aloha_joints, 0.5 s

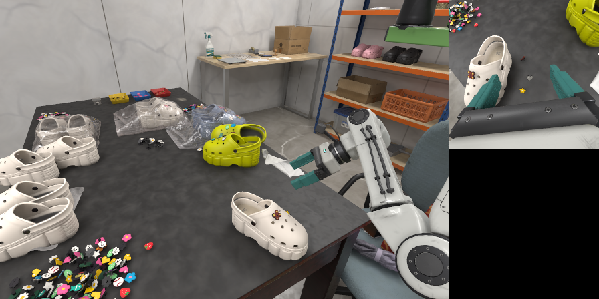R joints -114 42 120 147 10 -101 115, 641 157 154, 51 57 -65, 75 -66 0, 94. Torso joints 473. Camera 224 645 579, 76 -43 -49, -49 -87 0
[-1.996, 0.734, 2.096, 2.559, 0.181, -1.760, 1.999, 1.00, 0.473]

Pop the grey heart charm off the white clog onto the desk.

done
